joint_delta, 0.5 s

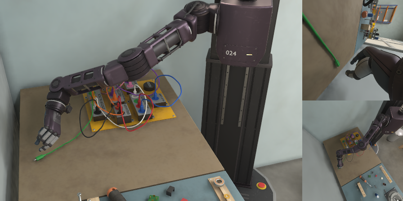R joints 75 27 113 54 -27 -75 -173, 533 -588 51, 56 -55 -62, 67 74 -5, 11, tips 13 22 104, 13 56 105, 5 36 62, -9 34 55, -18 33 50. Torso joints 641. Base. Camera 1349 -5 829, -81 -21 -55, -25 97 -1

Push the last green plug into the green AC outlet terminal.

R476509512470514517497501t499499500i500499500m500500500r500500500l501500499 B500500500
